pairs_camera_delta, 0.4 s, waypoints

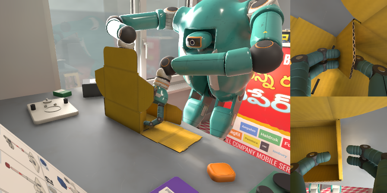R -115 -23 837, -18 97 17, -70 -25 67, 28, tips 0 -23 129, 12 22 130, -12 22 130. L -3 102 714, -39 92 -4, -88 -36 29, 1, tips 0 12 129, 12 -6 131, -12 -6 131. Base. Camera 344, 0 -95 -32

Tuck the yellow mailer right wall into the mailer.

R: position x=+30 y=-3 z=-18 rotation rx=+5.9 ry=+2.0 rz=-6.2 thumb thumb_x=+0 thumb_y=+1 thumb_z=+0 index index_x=+0 index_y=+0 index_z=+0 middle middle_x=+0 middle_y=+1 middle_z=+0 | L: position x=+0 y=+1 z=+0 rotation rx=+0.1 ry=-0.1 rz=+0.2 thumb thumb_x=+0 thumb_y=-7 thumb_z=-5 index index_x=+0 index_y=+3 index_z=-1 middle middle_x=+0 middle_y=+5 middle_z=-2 | base forward=+0 left=+0 turn_left=+0.0
